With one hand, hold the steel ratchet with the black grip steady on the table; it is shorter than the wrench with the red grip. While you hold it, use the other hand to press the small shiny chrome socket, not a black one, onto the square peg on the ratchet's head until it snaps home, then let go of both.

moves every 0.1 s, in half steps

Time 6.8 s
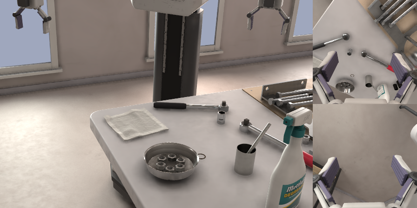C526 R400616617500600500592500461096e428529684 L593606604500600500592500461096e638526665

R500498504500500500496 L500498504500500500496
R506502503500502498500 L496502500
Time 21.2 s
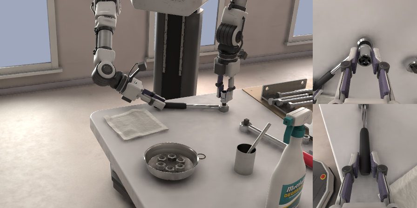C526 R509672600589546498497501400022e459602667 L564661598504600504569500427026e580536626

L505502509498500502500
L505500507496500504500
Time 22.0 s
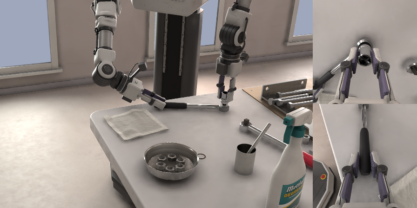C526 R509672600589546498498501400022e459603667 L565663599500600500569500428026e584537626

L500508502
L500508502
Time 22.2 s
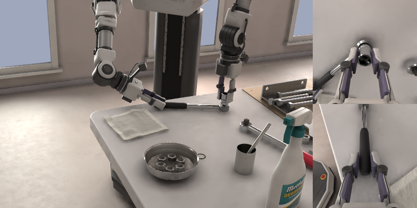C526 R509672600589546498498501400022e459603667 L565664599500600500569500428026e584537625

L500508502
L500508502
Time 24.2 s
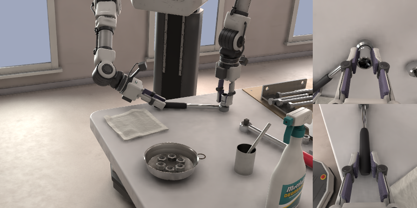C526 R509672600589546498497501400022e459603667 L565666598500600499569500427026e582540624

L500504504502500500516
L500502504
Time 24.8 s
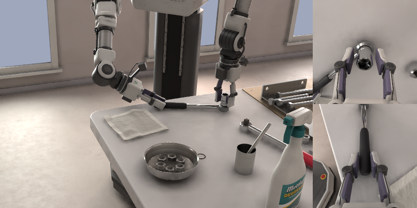C526 R509672600589546498498501400022e459603667 L565667598500600500569500427042e582540624

L502476504
L502460504
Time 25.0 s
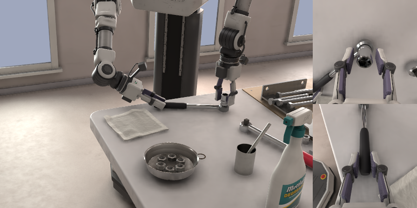C526 R509672600589546498498501400022e459603667 L565665598500600500569500427042e583538625

L500452504
L500458504
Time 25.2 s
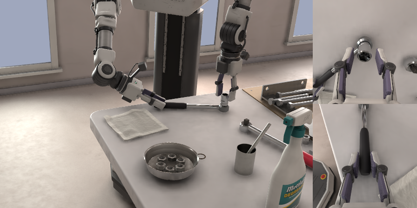C526 R509672600589546498498501400022e459603667 L565660598500600500569500428042e585534627

L500468504
hold
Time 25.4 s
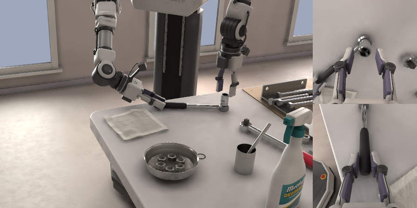C526 R509672600589546498498501400022e459603667 L565657599500600500569500427042e586532629

hold
L500498502
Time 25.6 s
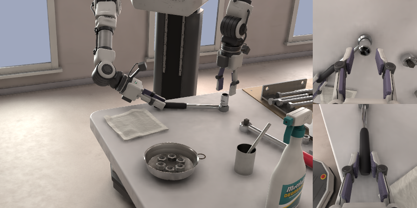C526 R509672600589546498497501400022e459603667 L565656599500600500569500427042e586532629

L500498502500500500467
hold
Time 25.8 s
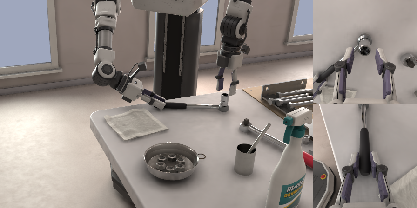C526 R509672600589546498497501400022e459602667 L565656598500600501569501427036e586532629

hold
hold
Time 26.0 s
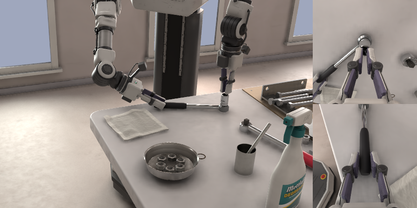C526 R509672600589546498497501400022e459603667 L565656598500600501569501427008e586532629

hold
L500500504
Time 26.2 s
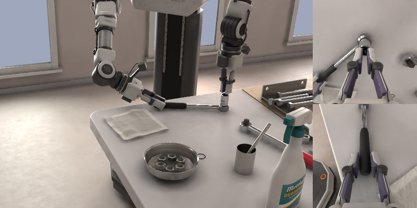C526 R509672600589546498497501400022e459602667 L565656598500600501569501427008e586532629

L500502504
L498504502
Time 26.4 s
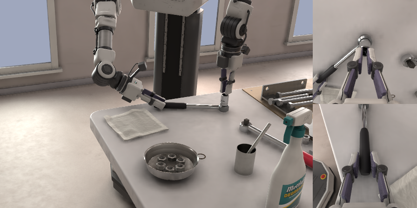C526 R509672600589546498497501400022e459602667 L565657599500600501569501427008e586532629

L498506502
L500506504
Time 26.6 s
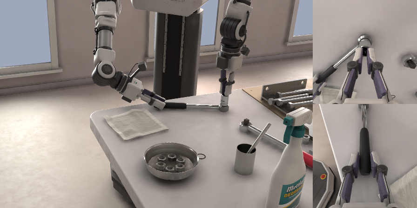C526 R509672600589546498497501400022e459602667 L565657598500600501569501427008e586532628

L502504504
hold
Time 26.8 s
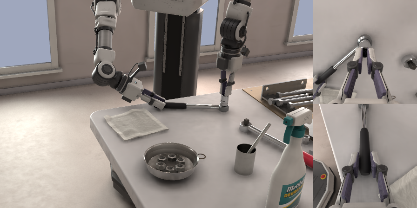C526 R509672600589546498497501400022e459602667 L565658598500600501569501427008e586533628

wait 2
L500502504
L500508504
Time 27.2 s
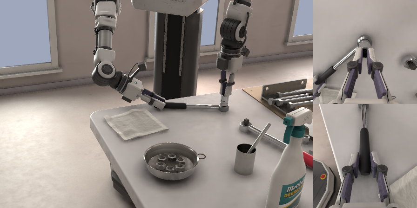C526 R509672600589546498497501400022e459603667 L565658598500600500569501427008e586533628

L500512504
L500518504
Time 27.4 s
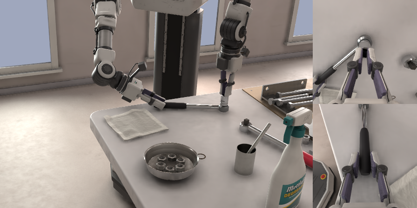C526 R509672600589546498497501400022e459603667 L565658598500600500569500427008e585533628

L500524504
L500526504500500500500
